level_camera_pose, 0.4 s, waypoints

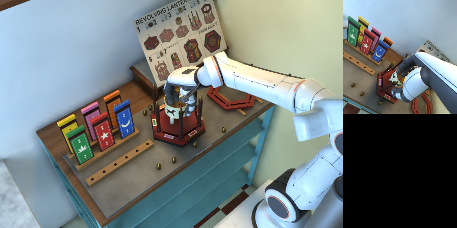R 13 892 820, -1 100 4, -63 -4 77, 55, tips 21 28 177, 34 105 178, 9 105 178, -14 57 94, -30 55 83. Base. Camera 1129, -2 75 66, 100 2 0
R503723455499600504437496577055t500500500i500500500m500500500r500500500l500500500 B500500500

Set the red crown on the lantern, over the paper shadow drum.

R508715462500600504437497578058t500499500i500501500m500501500l500500501
